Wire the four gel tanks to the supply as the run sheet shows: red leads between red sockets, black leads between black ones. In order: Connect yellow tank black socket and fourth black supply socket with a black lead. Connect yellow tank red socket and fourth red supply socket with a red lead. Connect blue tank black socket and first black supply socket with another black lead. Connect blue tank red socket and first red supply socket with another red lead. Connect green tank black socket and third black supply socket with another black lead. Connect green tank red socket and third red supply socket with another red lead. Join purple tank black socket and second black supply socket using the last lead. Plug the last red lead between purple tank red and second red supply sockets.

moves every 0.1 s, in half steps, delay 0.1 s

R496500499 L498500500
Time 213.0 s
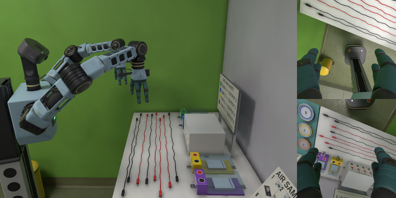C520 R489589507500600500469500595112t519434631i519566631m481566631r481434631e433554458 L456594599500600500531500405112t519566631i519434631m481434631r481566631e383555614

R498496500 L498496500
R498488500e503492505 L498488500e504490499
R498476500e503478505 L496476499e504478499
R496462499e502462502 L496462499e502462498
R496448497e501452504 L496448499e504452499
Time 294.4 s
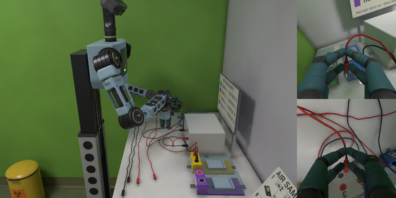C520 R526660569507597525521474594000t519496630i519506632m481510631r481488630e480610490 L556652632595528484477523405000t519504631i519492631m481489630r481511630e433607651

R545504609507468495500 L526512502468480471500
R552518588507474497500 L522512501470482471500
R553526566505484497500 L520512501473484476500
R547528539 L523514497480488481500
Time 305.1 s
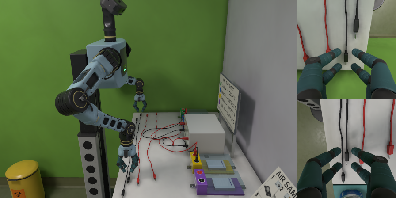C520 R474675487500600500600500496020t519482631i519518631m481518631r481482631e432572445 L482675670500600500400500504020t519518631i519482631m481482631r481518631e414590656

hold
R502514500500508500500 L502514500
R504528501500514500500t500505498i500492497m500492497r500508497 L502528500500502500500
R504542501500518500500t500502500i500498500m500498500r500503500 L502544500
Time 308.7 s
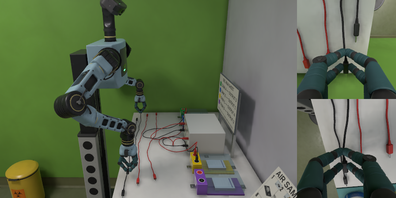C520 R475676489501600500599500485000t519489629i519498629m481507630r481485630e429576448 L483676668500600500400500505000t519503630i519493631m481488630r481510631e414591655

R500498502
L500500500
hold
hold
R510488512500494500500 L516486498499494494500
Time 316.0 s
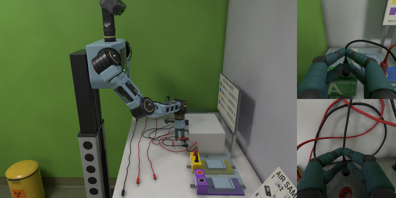C520 R546677559503600500512500599000t519489629i519498629m481507630r481485630e493605507 L565665655600502496496501400000t519502630i519493631m481488630r481510631e462618620

R522500499
hold
hold
hold
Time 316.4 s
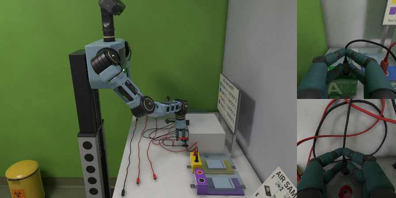C520 R547678559502600500512500599000t519489629i519498629m481507630r481485630e494604508 L565665655600501496496501400000t519502630i519493631m481488630r481510631e463618621

R506500499 L498506500
R494500499 L498494500
R492500499 L498492500
hold
R494498499
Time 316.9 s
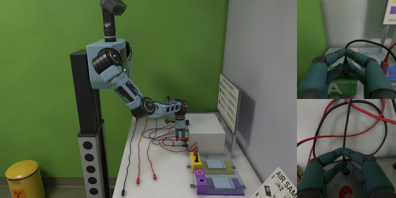C520 R547678559503600500512500599000t519489629i519498629m481507630r481485630e493605506 L565665655600503496496501400000t519502630i519493631m481488630r481510631e461618620

hold
hold
hold
hold
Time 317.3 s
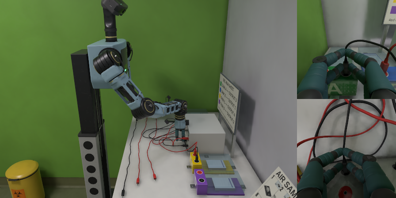C520 R547678559503600500512500599000t519489629i519498629m481507630r481485630e493605506 L565665655600503496496501400000t519502630i519493631m481488630r481510631e460618620

Rt500525485i500467468m500461468r500541471 Lt500473480i500541464m500541468r500459466
Rt500514494i500484487m500477486r500526487 Lt500489491i500524483m500526485r500475484
Rt500499501i500510500m500501499r500505499 Lt500508500i500499497m500504498r500499498
Rt500493502i500519502m500511501r500497501 Lt500515501i500489500m500494500r500508500
Rt499491503i500519503m500511501 Lt500515502i500486502m500494501r500508501
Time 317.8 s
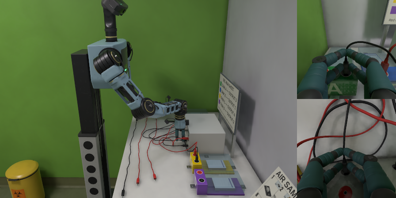C520 R547678559503600500512500599000t519489629i519501629m481509630r481485630e493605506 L565665655600503496496501400000t519505629i519494630m481487630r481511631e460618620

Ri500512502m500510501r500497501 Li500490502m500494501r500507501
Rt500498501m500504500 Lt500503501i500496501m500497501r500503501
Ri500501500m500501500r500500501 Lm500499500
R498490500m500499500 L486498500t500499500m500501500r500499500
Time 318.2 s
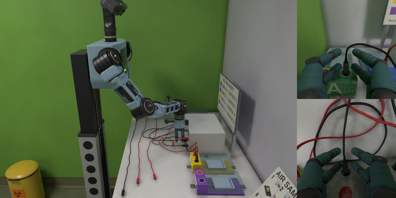C520 R546678559503600500512500599021t518481632i519518631m481519631r481482631e493605506 L565664655600503496496501400021t519519631i519482631m481481631r481519631e460618620

R492474497r500501500 L462492501
R485454494500502500500m500499500 L443490502504504501500
R475436490500506500500 L435488501514508504500
R466426485500512500500 L437490501523514509500
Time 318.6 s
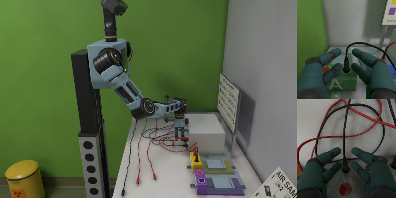C520 R546675559503600500512500599020t519481632i519518631m481519631r481482631e492605504 L561664655600504496496501400021t519519631i519482631m481482631r481518632e456618619

R455424473500520500500 L445492502530518514500
R447434462502528502500 L453494503536520517500
R438448453502532502500 L459496504538522519500
R435464446500534502500 L463498505540522520500e447488535
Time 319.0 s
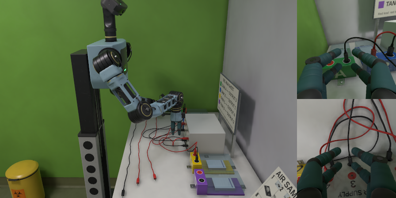C520 R539663556503600500521499598020t519481632i519518631m481518631r481482631e489607497 L552663656599511488487515402020t519519631i519482631m481482631r481518632e447617620

R435478444500536502500 L465500507540522520500
R441488445500536502500 L467502507539520522500
R449494444500538502500 L471504508537520521500
R455498445500536500500 L473506508537520523500
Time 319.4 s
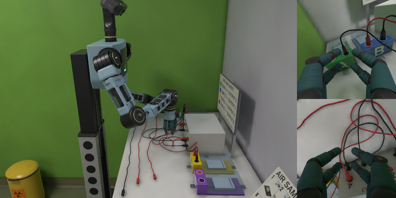C520 R530658548503600500539499592020t519481632i519518631m481518631r481482631e481609488 L546663656595526481473533410020t519519631i519482631m481482631r481518632e439615626

R461498446500536500500 L475506509537520523500
R467498445500536500500 L477506509539520526500
R473498446500536502500 L477504509539520526500
R480498445500536502500 L476504511537520527500
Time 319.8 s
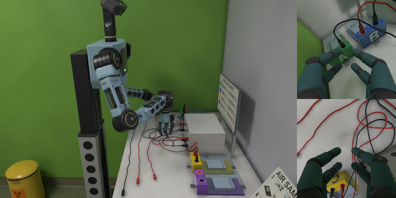C520 R523658539503600500557499582020t519481632i519518631m481518631r481482631e473610481 L542665658588542478459547422020t519519631i519482631m481482631r481518632e434612632

R485500445500536502500 L476504511537518527500
R492500444500536500500 L477504509534518529500
R496500445500536500500 L477506509534518531500
R496502443500536500500 L476504511534518531500
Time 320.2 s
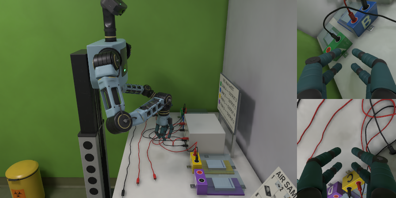C520 R521658531502600500572499569020t519481632i519518631m481518631r481482631e467609476 L538667659578559480443554437020t519519631i519482631m481482631r481518632e430610639

R494504443500536502500 L476504511532520533500
R492506442500536500500 L476502513529520534500
R492508442500536500500 L474500512529520536500
R488510442500536500500 L474500514527520536500
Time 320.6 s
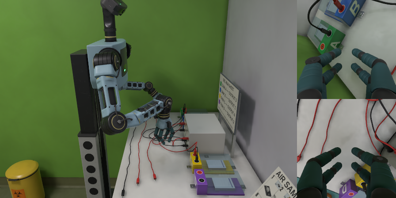C520 R520658523501600500583499556020t519481632i519518631m481518631r481482631e462608472 L535668661567573484430553452020t519519631i519482631m481482631r481518632e429608644

R484512441500536502500 L471498516525520538500
R480516439500536500500 L471496518523520538500
R476518438500536500500 L469496520521520539500
R473524436500536500500 L467494522519522539500
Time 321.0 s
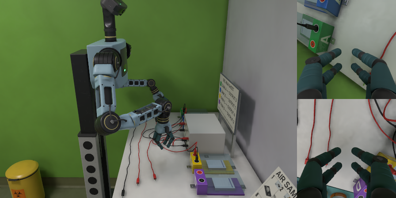C520 R518660514501600500593499538020t519481632i519518631m481518631r481482631e456606467 L530668663549587489416544468020t519519631i519482631m481482631r481518632e431606650

R469528431500536500500 L464492523516524541500
R466536428500536500500 L460496523514526540500
R462542424500536500500 L456506524514526540500
R464546428498532502500 L454518524511526538500
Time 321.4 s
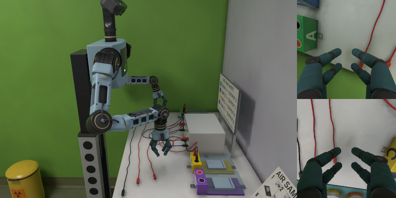C520 R514665502501600501599499516020t519481632i519518631m481518631r481482631e448602463 L524668667525597495404524485020t519519631i519482631m481482631r481518632e435604658

R467546435498528500500 L459526520509524534500
R473542448498522500500 L463530517506520527500
R479534461500514500500 L470532514505516521500
R485524476500508500500 L477528509504512515500
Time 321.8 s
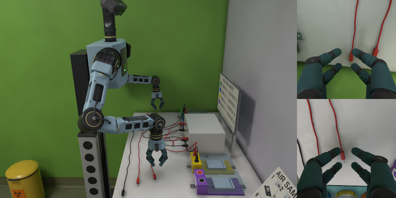C520 R508672491500600500600500500020t519481632i519518631m481518631r481482631e441598460 L517671671506600498400506499020t519519631i519482631m481482631r481518632e439602664

R492514487500504500500
hold
hold
hold
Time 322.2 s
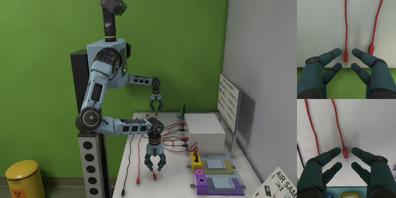C520 R507675488500600500600500496020t519481632i519518631m481518631r481482631e439598460 L514675672500600500400500504020t519519631i519482631m481482631r481518632e440601665

hold
hold
hold
R498498500 L500500502
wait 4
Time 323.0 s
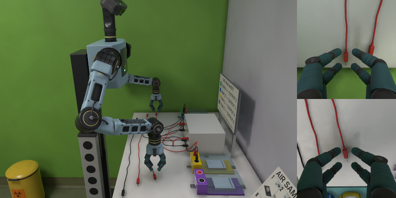C520 R507675488500600500600500496020t519481632i519518631m481518631r481482631e439598460 L514675672500600500400500505020t519519631i519482631m481482631r481518632e440601665

R495514505500488500500 L500512498
R492528511500476500500 L500528498
R492542515500468500500 L498542498
R492548517500470500500 L498548498
R494544513500478500500 L498546498
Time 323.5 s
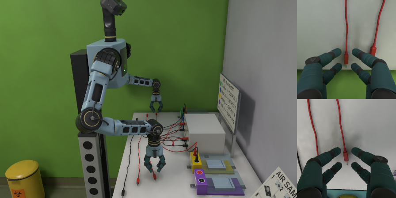C520 R506679490500600500600500506020t519481632i519518631m481518631r481482631e440598460 L514679672500600500400500505020t519519631i519482631m481482631r481518632e441602664

R495538507 L498538498
R497528504 L498528498
R498520502 L498520500
R498512500 L498512500
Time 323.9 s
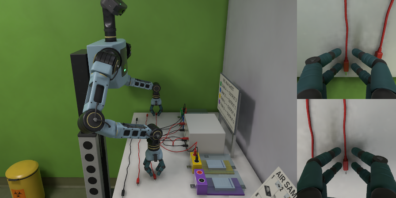C520 R505685491500600500599500515020t519481632i519518631m481518631r481482631e441600462 L514685672500600500400500504020t519519631i519482631m481482631r481518632e443604663

hold
hold
Rt500506500i500495500m500495500r500506500 Lt500495500i500505500m500505500r500494500
hold
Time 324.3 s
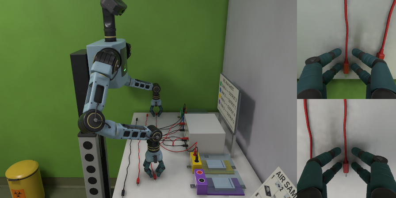C520 R505687491500600500599500515020t519482631i519518631m481518631r481482631e441601463 L514686672500600500400500504020t519518631i519482631m481482631r481518631e443604662

R500502500t500506500i500495500m500495500r500506500 Lt500495500i500505500m500505500r500494500
Rt500506500i500495500m500495500r500506500 Lt500495500i500505500m500505500r500494500
Rt500506500i500495500m500499500r500501500 Lt500495500i500505500m500501500r500499500
Rt500506499i500495500 Lt500495500i500505500r500499499
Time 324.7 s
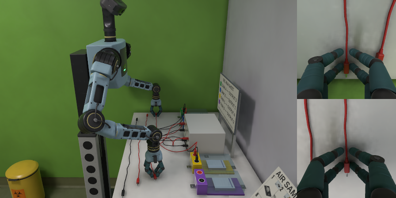C520 R505686491500600500599500515007t519489632i519512631m481514632r481487632e441601463 L514686672500600500400500504009t519512631i519487631m481487632r481513632e443604662

Rt500505499i500495500m500500499 Lt500495500i500505500
Rt500506500i500495500 Lt500495500i500505500
Ri500494500 Lt500494500i500506500
Rt500502499i500497499m500497500r500503499 Lt500493500
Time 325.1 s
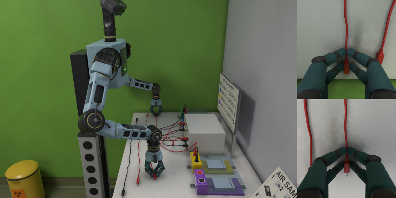C520 R505686491500600500599500515000t519493632i519509632m481515631r481487632e441601463 L514686672500600500400500504000t519507632i519491632m481486632r481514631e443604662

Rt500515491i500477487m500478490r500523489 Lt500496499i500503499m500502500
Rt500527482i500461471m500462475r500539474 Lt500484491i500523487m500522490r500479490
Rt500534474i500454457m500454462r500546461 Lt500472481i500540471m500538475r500462476
Lt500465472i500548455m500546460r500454461
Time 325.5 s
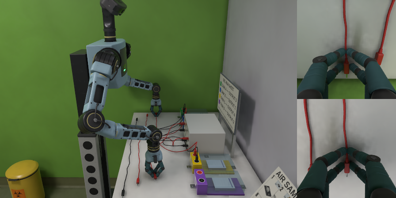C520 R505686491500600500599500515000t519494632i519508632m481513631r481490631e441601463 L514686672500600500400500505000t519506633i519491632m481488631r481512631e443604663

R498500500t499531476r500544461 Lt500465473i500547456m500545461r500455462
R498492502i500457459 L498496500500500500500
R498482502 L498484498i500546457
R499464506 L499466494
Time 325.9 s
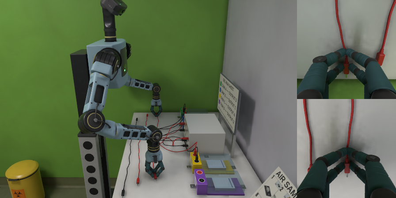C520 R505687491500600500599500515000t519496630i519506631m481512631r481490631e441601462 L514686672500600500400500505000t518505631i519493632m481489631r481511631e443604662

R497450510 L499450492
R496444512 L498444488
R496446512 L498446486
R499460510 L497460490
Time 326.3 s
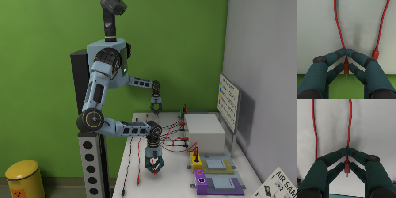C520 R505681492500600500599500515000t518497630i519506631m481512631r481490631e441599460 L514681671500600500400500505000t518505631i519493632m481489631r481511631e441603664

Rt500530477
hold
hold
hold
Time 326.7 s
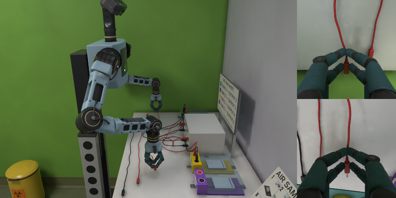C520 R505675494500600500599500515000t518497630i519506631m481512631r481490631e440598459 L514675669500600500400500505000t518505631i519493632m481489631r481511631e440602664

R498500500
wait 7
Ri500456459
hold
hold
hold
hold
R501492506501494496500 L508486499497494495500
R502482514503488492500 L520472499493486491500
R505472523504482486500 L531458498490478484500t500468475
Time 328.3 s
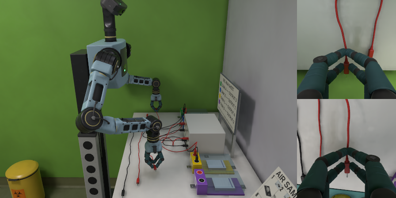C520 R505675494500600500599500516000t519497630i519506631m481512631r481490631e440597459 L514675669500600499400500504000t519503631i519493631m481489631r481511631e440602664

R506466531505476482500 L537454497487472480500
R507464537505472480500 L541454498485468476500
R504464543505468478500 L543458498484466473500
R502466545505466477500 L543464498482464471500
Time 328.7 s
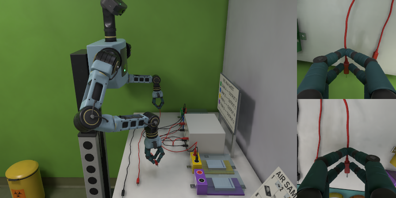C520 R506670498509600503596491527000t519497629i519506631m481512631r481490631e439595457 L520668669510599493401509490000t519503631i519493631m481489631r481511631e439603663

R501470547505466477500 L538470499482464471500
R499474548503466476500 L536476499482464469500
R497478550503466476500 L534480501482464469500t501469476
R493482550501466476500 L534484501482464467500
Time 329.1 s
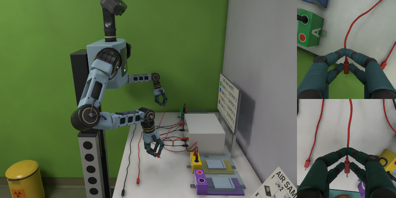C520 R507665506520598507587479544000t519497629i519506631m481512631r481490631e438593456 L527663668527595487407522469000t518503630i519493632m481489631r481511631e438605658

R493486550501466478500 L532486501482464467500
R493490550499466480500 L530486500482466467500
R495490550497464479500 L530486500483466465500
R497492550495464481500 L530488500483468465500
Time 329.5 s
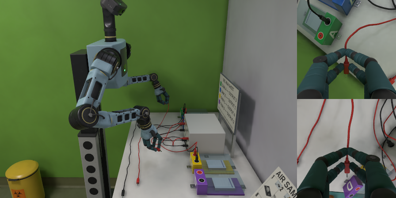C520 R506662514530595512574469559000t519497629i519506631m481512631r481490631e437592456 L533660668546587485420533449000t518503630i519493632m481489631r481511631e436608651

R499494552493464481500 L528488500481468465500
R500496555490464484500 L528488500481470465500
R504498555490462488500 L528488500479470463500
R508498558487462492500 L528488500479472463500
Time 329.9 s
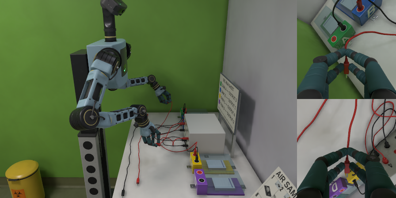C520 R506661522537592515558465574000t519497629i519506631m481512631r481490631e437595458 L538658668564576486438540433000t518503630i519493632m481489631r481511631e435611643

R514498559484462496500 L528488502477474462500
R518498559482464501500 L528488500475476462500e513512453
R522498560481466505500 L530488500475476462500
R528496560480466511500 L530486500473478462500
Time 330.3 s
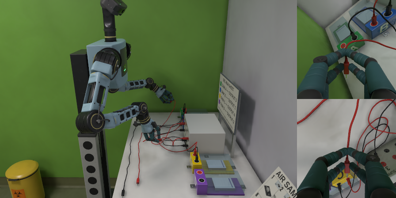C520 R508661531537592515540470587000t519497629i519506631m481512631r481490631e442601463 L544656669580559488457541420000t519502630i519494631m481489631r481511631e435613635

R534496561480468515500 L532486501473480464500
R540492562481468520500 L535486499471482464500
R548490563481470522500 L536488499469482463500
R556488564482472524500 L540492500467484465500
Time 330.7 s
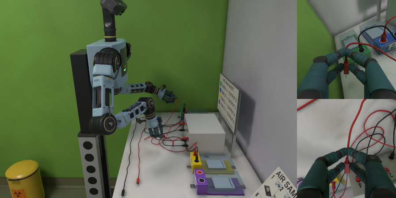C520 R513661541527596510525482595000t519497629i519506631m481512631r481490631e453609474 L549653669591540490474535410000t519502630i519494631m481489631r481511631e439615630

R565490566482474526500 L542496500465486465500
R575498567484474526500 L544506500464486467500
R586508563486476526500 L546512501464488469500
R584520550491482521500 L542518500465488473500
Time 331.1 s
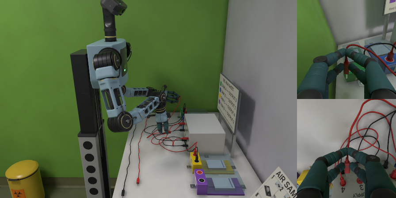C520 R523660551513599504512495599000t519497629i519506631m481512631r481490631e470613489 L556652669598520492487521403000t519502630i519494631m481489631r481511631e448617626

R574528535 L538518499469490477500
R554530518499494506500 L535520499478492483500
R537526507 L531518496486494488500
R520518501 L523512497
